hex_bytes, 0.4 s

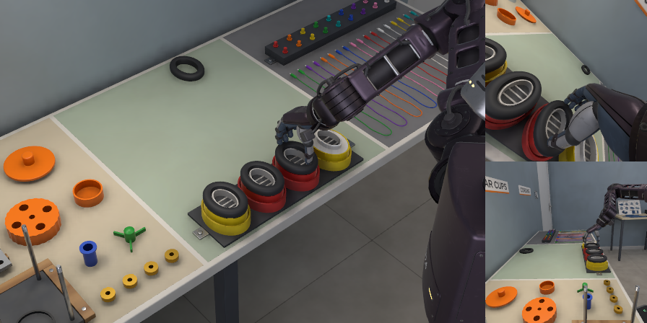R 94 987 1125, -1 100 1, -65 -2 76, 62, tips 13 3 105, 18 78 106, 4 77 105, -10 78 102, -24 79 90. Base. Camera 1061, -1 67 74, 100 1 0

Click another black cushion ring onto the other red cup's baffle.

8007EA8D880080080071E80283F7FF8027C58058027F2800800800800800800800800800800
